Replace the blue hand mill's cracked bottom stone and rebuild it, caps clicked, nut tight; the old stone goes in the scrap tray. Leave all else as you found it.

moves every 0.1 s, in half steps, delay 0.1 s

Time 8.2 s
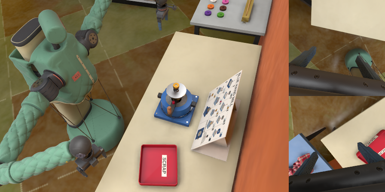C553 R407772358500600500568500573110e289761350 L501782622500600500459500409110e412733712

R488498489 B500505502
R492496492 B499504502
R493496494 B499503501
R493498494 B500503501
hold
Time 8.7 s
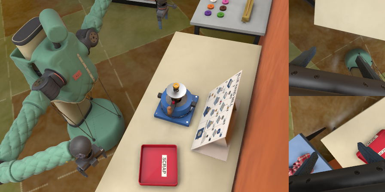C553 R407772358500600500568500573110e289762352 L501782625500600500459500409110e412733715

R499498498
hold
hold
R496498501
hold
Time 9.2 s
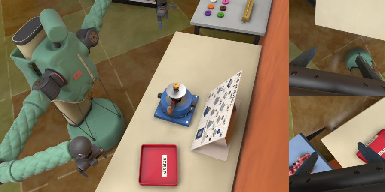C553 R407772357500600500568500573110e289762352 L501782626500600500460500409110e412733715

hold
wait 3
L497498503
L497500503498498500500
L497500503
L497500503498498501500
